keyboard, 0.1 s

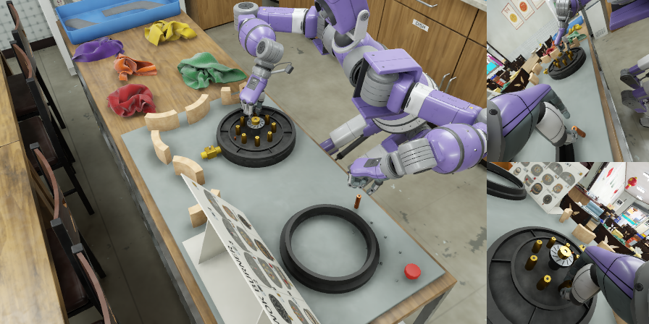R -1 900 1069, 0 100 0, -64 0 -77, 3, tips 15 34 124, 17 59 125, 6 43 67, -10 41 59. L 289 870 712, 0 100 0, 82 0 -58, 14, tips 15 -26 124, 15 -68 125, 6 -43 74, -10 -40 66. Base. Camera 967, -3 73 69, 100 4 0

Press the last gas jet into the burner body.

R> f5 x3 thumb 0 1 -1 index 0 -1 -1 middle 0 0 -1 L> x1
